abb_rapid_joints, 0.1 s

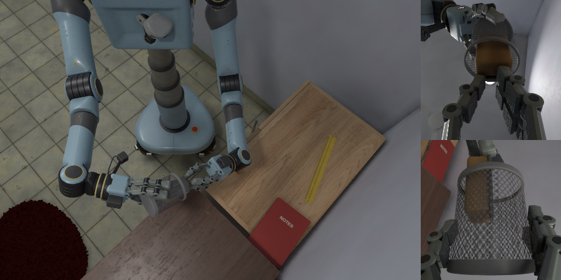R joints 68 -11 42 65 -80 8, 686 95 358, 13 95 -27, -20 30 93, 80. L joints 28 9 73 134 -59 -101, 628 161 323, 46 -67 58, 83 56 0, 14. Torso joints 458. Camera 845 210 1139, -38 1 -92, 0 100 1
T_ROB_R: MoveAbsJ [67.9,-11.3,41.7,64.6,-79.8,8.4], vmax, fine, tool0;
T_ROB_R: g_MoveTo 80.1;
T_ROB_L: MoveAbsJ [28.0,9.3,73.1,134.2,-59.0,-100.9], vmax, fine, tool0;
T_ROB_L: g_MoveTo 14.5;
Set_torso [458.4];

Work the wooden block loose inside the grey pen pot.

T_ROB_R: MoveAbsJ [67.5,-9.9,35.4,74.3,-77.6,6.4], vmax, fine, tool0;
T_ROB_R: g_MoveTo 55.8;
T_ROB_L: MoveAbsJ [28.0,9.2,73.1,134.3,-59.1,-100.9], vmax, fine, tool0;
